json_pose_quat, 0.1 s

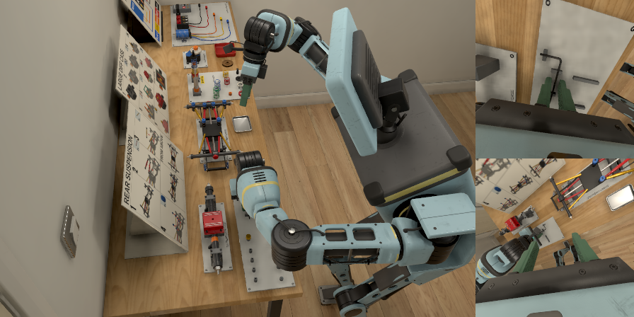R 451 -285 304, 21 21 -95, -28 -92 -27, 66. L 466 -81 15, 0 0 -100, -100 -1 0, 14. Base. Camera 603 755 1147, -8 -68 -73, -99 12 0
{"right": {"position": [0.451, -0.285, 0.304], "rotation": [0.123, -0.976, 0.156, -0.087], "gripper": 0.066}, "left": {"position": [0.466, -0.081, 0.015], "rotation": [0.001, -0.712, 0.702, -0.001], "gripper": 0.014}, "base": [0.000, 0.000, 0.000]}

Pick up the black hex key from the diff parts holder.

{"right": {"gripper": 0.026}, "left": {"rotation": [-0.003, -0.712, 0.702, 0.002], "gripper": 0.000}}
